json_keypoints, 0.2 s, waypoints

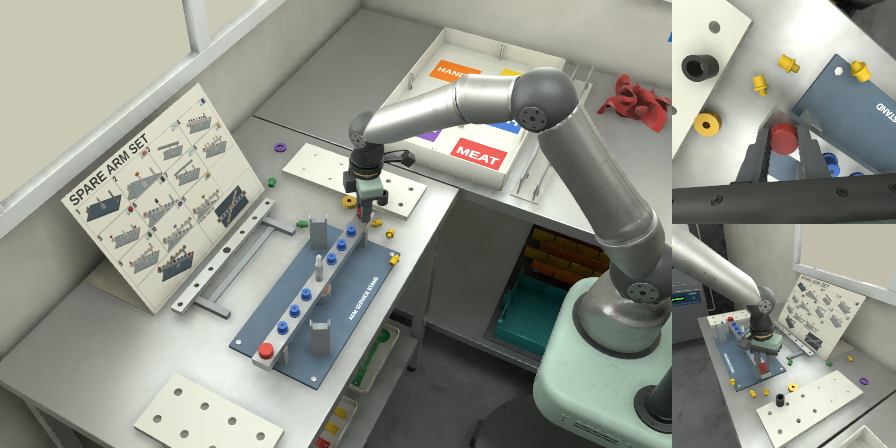R 593 -5 77, 0 0 -100, -66 76 0, 25. Camera 181 891 1089, 32 -60 -73, -88 -48 0
{"arm": {"points": [592.6, -5.1, 196.9, 607.9, -22.1, 76.9, 578.2, 12.2, 76.8]}}

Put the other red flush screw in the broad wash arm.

{"arm": {"points": [592.8, -5.0, 197.0, 613.0, -27.7, 77.1, 573.4, 17.8, 76.9]}}
